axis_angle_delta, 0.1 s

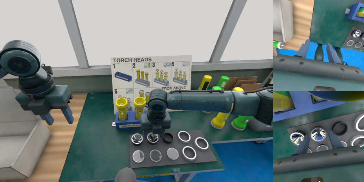R 410 -99 47, 0 -1 -100, 1 -100 1, 58. L 379 216 221, 0 0 -100, -1 -100 0, 52. Base. Head -4 40. Camera 114 -6 549, 76 -5 -64, -7 -100 0

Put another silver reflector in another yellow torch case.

right position: -0.1 0.0 -0.9; rotation: 0.85 -0.48 0.23 0.1
left position: 0.0 0.0 0.0
base: 0.0 0.0 0.0
head: 0.1 0.0
